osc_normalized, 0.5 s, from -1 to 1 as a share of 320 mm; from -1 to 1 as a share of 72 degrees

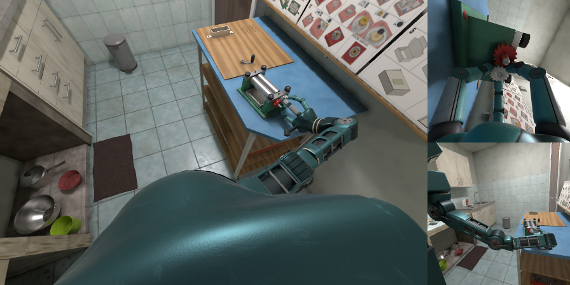R 435 -471 79, 98 19 0, 5 -27 96, 28, tips 0 -21 152, 20 11 152, -20 12 152. Base. Camera 90 -22 589, 45 -16 -88, -34 -94 0

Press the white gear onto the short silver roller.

[-0.023, -0.002, 0.001, 0.000, 0.000, 0.000, 0.82, 0.000, 0.000, 0.000, 0.000, 0.000, 0.000, 0.000, 0.000, 0.000, 0.001, 0.000, 0.001]
